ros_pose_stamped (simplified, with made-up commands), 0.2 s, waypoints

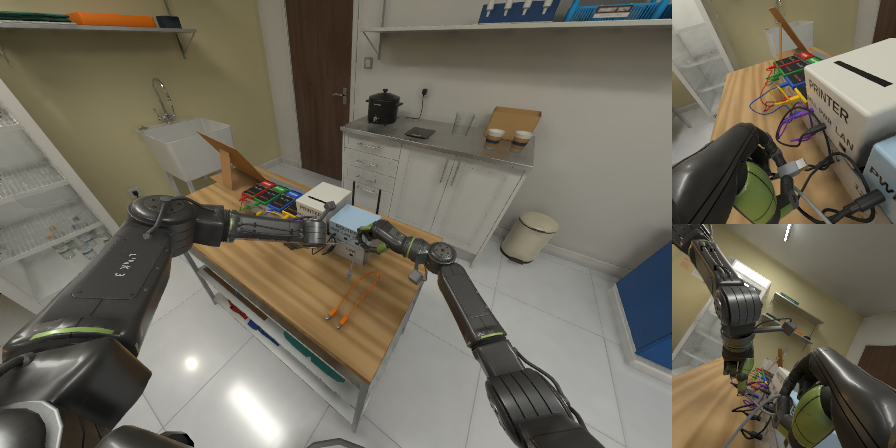R 587 90 167, 15 77 -62, 28 57 77, 0, tips 18 38 106, 20 47 107, 7 46 62, -10 44 56, -22 42 51. L 613 271 91, 40 -8 -91, -30 -95 -5, 3, tips 19 -33 107, 18 -58 109, 7 -45 63, -10 -43 56, -22 -42 51. Base. Head 16 39. Camera 107 24 627, 75 21 -63, 27 -96 0
right_pose: {position: {x: 0.5873, y: 0.0904, z: 0.1673}, orientation: {x: 0.161, y: 0.886, z: 0.434, w: 0.004}}
right_gripper: {position: 0.0000}
right_thumb: {thumb_x: 0.0180, thumb_y: 0.0377, thumb_z: 0.1058}
right_index: {index_x: 0.0198, index_y: 0.0473, index_z: 0.1066}
right_middle: {middle_x: 0.0068, middle_y: 0.0456, middle_z: 0.0625}
right_ring: {ring_x: -0.0099, ring_y: 0.0435, ring_z: 0.0555}
right_little: {little_x: -0.0219, little_y: 0.0422, little_z: 0.0506}
left_pose: {position: {x: 0.6128, y: 0.2706, z: 0.0907}, orientation: {x: 0.966, y: -0.155, z: 0.208, w: 0.007}}
left_gripper: {position: 0.0034}
left_thumb: {thumb_x: 0.0188, thumb_y: -0.0329, thumb_z: 0.1071}
left_index: {index_x: 0.0182, index_y: -0.0579, index_z: 0.1091}
left_middle: {middle_x: 0.0068, middle_y: -0.0447, middle_z: 0.0632}
left_ring: {ring_x: -0.0104, ring_y: -0.0426, ring_z: 0.0563}
left_little: {little_x: -0.0219, little_y: -0.0420, little_z: 0.0512}
base: {forward: 0.0000, left: 0.0000, turn_left: 0.000}
head: {pan: 0.273, tilt: 0.681}

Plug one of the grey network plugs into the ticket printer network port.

right_pose: {position: {x: 0.5891, y: 0.0880, z: 0.1618}, orientation: {x: 0.174, y: 0.893, z: 0.414, w: 0.005}}
right_gripper: {position: 0.0003}
right_thumb: {thumb_x: 0.0191, thumb_y: 0.0469, thumb_z: 0.1008}
right_index: {index_x: 0.0220, index_y: 0.0383, index_z: 0.1006}
right_middle: {middle_x: 0.0068, middle_y: 0.0457, middle_z: 0.0627}
right_ring: {ring_x: -0.0100, ring_y: 0.0437, ring_z: 0.0553}
right_little: {little_x: -0.0215, little_y: 0.0422, little_z: 0.0506}
left_pose: {position: {x: 0.6129, y: 0.2707, z: 0.0906}, orientation: {x: 0.966, y: -0.156, z: 0.207, w: 0.007}}
left_gripper: {position: 0.0000}
left_thumb: {thumb_x: 0.0206, thumb_y: -0.0550, thumb_z: 0.0928}
left_index: {index_x: 0.0232, index_y: -0.0368, index_z: 0.0935}
left_ring: {ring_x: -0.0107, ring_y: -0.0425, ring_z: 0.0564}
left_little: {little_x: -0.0213, little_y: -0.0416, little_z: 0.0514}
base: {forward: -0.0001, left: 0.0000, turn_left: 0.000}
